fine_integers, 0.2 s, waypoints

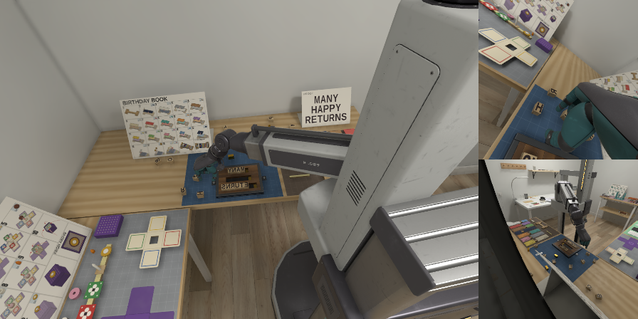R 379 510 89, -2 -1 -100, 28 96 -2, 20, tips 16 21 123, 15 75 123, 6 36 87, -9 31 78, -18 33 70. Base. Camera -271 419 848, 69 -6 -72, -17 -98 -8
37941,50994,8852,-4360,-30932,231,1986,1551,2051,12254,1531,7455,12332,603,3618,8678,-851,3140,7822,-1818,3252,6995,0,0,0

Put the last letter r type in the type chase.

38369,54339,8678,-9699,-29865,89,2035,1559,2032,12255,1526,7440,12317,572,3664,8690,-869,3139,7710,-1804,3272,7050,6,-1,1
